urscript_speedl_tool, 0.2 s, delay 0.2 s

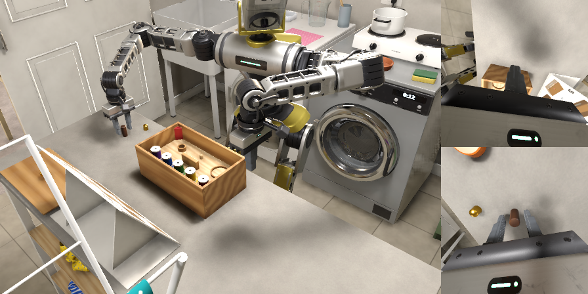R -412 818 1247, 0 100 0, -69 0 -72, 39. L 50 650 793, 0 100 0, -69 0 -72, 0. Base. Camera 852, -3 59 80, 100 5 0

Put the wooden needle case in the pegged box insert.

speedl(in_tool([0.000, 0.000, -0.002, 0.00, 0.00, 0.00]), a=5) # right
rq_move(164) # right
speedl(in_tool([0.000, 0.000, 0.000, 0.00, 0.00, 0.00]), a=5) # left
rq_move(255) # left
set_base([0.000, 0.000, 0.00])
